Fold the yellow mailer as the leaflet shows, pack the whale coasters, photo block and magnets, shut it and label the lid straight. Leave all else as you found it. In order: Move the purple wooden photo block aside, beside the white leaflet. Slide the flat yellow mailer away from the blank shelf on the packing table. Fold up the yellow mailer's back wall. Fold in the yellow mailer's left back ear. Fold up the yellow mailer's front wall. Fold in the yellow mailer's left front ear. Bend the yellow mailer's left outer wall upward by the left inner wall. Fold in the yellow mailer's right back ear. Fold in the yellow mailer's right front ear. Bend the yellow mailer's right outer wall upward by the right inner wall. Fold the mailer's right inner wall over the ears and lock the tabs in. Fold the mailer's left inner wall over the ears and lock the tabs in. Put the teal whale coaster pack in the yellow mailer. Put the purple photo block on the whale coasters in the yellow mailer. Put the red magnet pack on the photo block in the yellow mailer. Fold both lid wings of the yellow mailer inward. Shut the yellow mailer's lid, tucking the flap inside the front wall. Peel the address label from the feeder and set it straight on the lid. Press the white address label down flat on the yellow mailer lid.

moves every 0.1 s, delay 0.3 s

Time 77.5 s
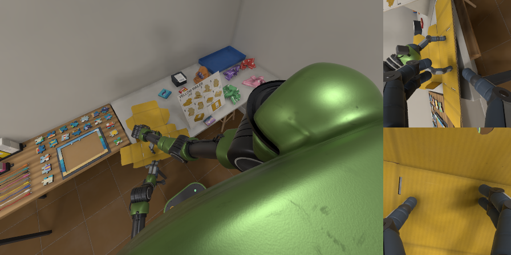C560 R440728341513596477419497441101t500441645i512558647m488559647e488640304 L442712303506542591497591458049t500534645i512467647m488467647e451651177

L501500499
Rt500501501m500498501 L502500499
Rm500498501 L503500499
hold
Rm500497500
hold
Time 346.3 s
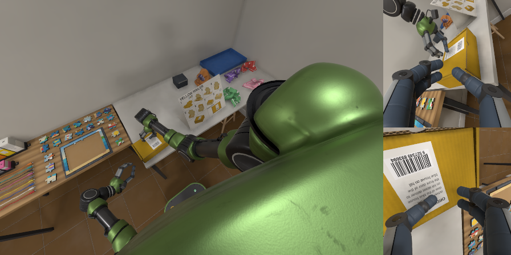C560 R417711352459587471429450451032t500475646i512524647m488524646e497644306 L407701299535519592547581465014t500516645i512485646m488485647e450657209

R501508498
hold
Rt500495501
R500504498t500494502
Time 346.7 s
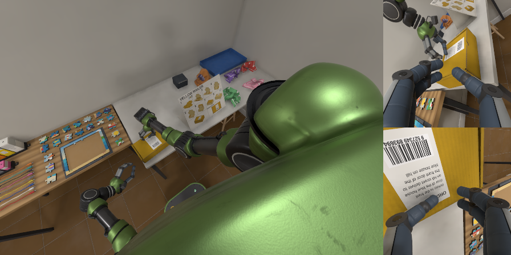C560 R416714354459587472429450451029t500478644i512524647m488524646e494641309 L407701299535519592547581465014t500516645i512485646m488485647e450657209

hold
Rt500492503
hold
R501502498t500487503i500504500m500504500 Lt500504500i500495500m500496500
R501490498t500476502i500513500m500513500 Lt500513500i500487500m500487500
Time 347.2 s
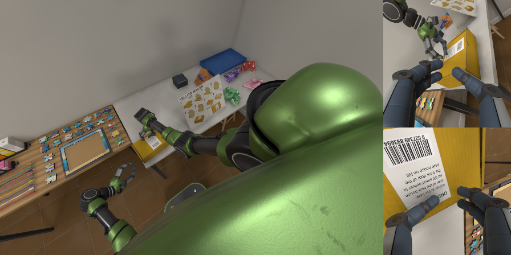C560 R416714355459587472428450451028t500479644i512524647m488524646e493641310 L406701299535519592547581465014t500516645i512485646m488485647e450657209

R506476498t500471501i500513500m500514500 Lt500517500i500482500m500482500
R522467499t500472500i500510500 Lt500514500i500486500
R540465500t500491499
R554469500t500506500
R560471500t500511500
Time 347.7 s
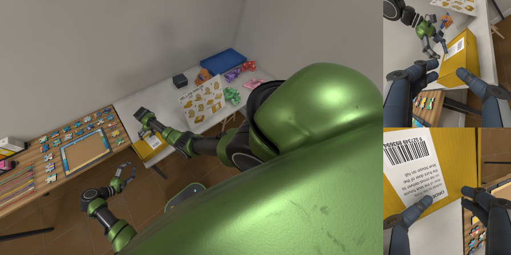C560 R416711354459587472428450451055t500461646i512533647m488533646e495642309 L407701299535519592547581465034t500526646i512475646m488475647e450657209

R561472500t500509500
R561473500
R561474501
R558475500
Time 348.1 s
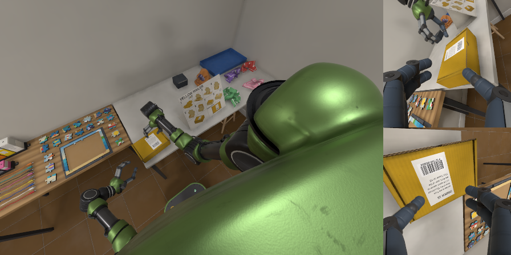C560 R432699354459587472429450451064t500456646i512537647m488538646e506649303 L407701299535519592547581465050t500534646i512467646m488467647e450657209

R541482500
hold
hold
hold
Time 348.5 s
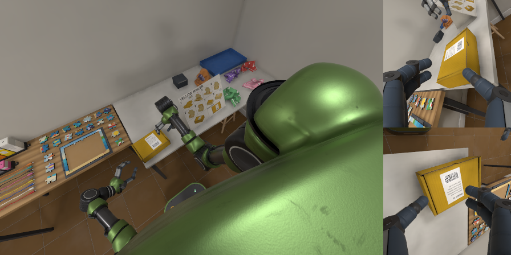C560 R453690355458587472429450451060t500460645i512537647m488538646e518653298 L407701299535519592547581465050t500534646i512467646m488467647e450657209

hold
hold
hold
hold
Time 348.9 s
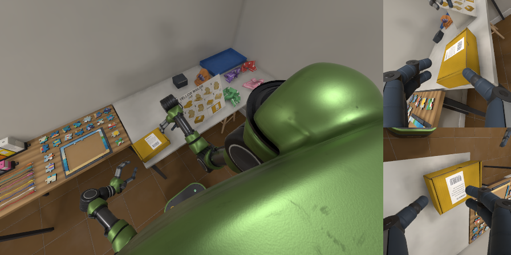C560 R458688355459587472429450451060t500460645i512537647m488538646e520654297 L406701299535519592547581465050t500534646i512467646m488467647e450657209

hold
hold
hold
hold
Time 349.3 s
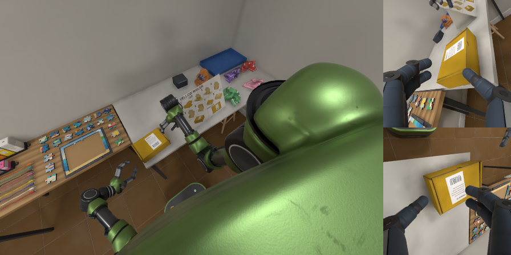C560 R458688355459587471429450451060t500460645i512537647m488538646e520654297 L406701299535519592547581465050t500534646i512467646m488467647e450657209

hold
hold
hold
hold
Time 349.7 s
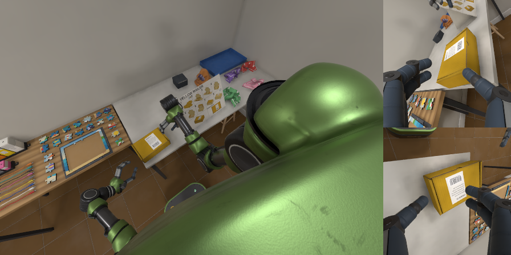C560 R458688355459587471429450451060t500460645i512537647m488538646e520654297 L406701299535519592547581465050t500534646i512467646m488467647e450657209

hold
hold
hold
hold
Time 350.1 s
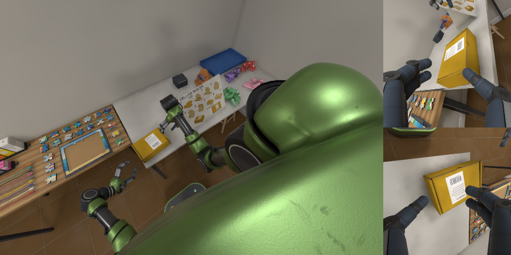C560 R458688355459587471429450451060t500460645i512537647m488538646e520654297 L406701299535519592547581465050t500534646i512467646m488467647e450657209

done
